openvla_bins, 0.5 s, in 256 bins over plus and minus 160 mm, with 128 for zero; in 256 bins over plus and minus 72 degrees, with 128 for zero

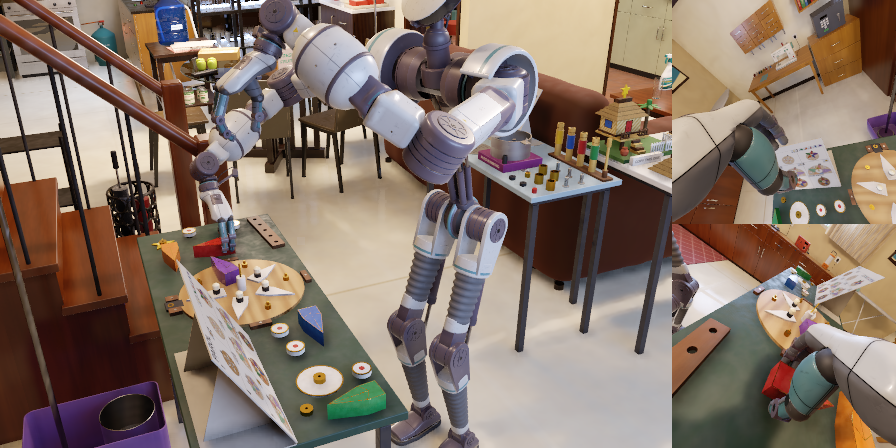R -358 55 2177, 3 90 43, 36 39 -85, 64, tips 21 16 153, 30 100 154, 6 100 155. L -212 -215 1496, 4 90 44, 77 -30 56, 50, tips 22 -23 153, 30 -93 155, 6 -93 154. Camera 1819, -3 -90 -43

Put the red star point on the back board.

128 128 127 128 128 128 98 128 132 128 128 123 128 128 122 128 128 128 128 128 128 128 109 128 128 128 128 128 128 128 128 128
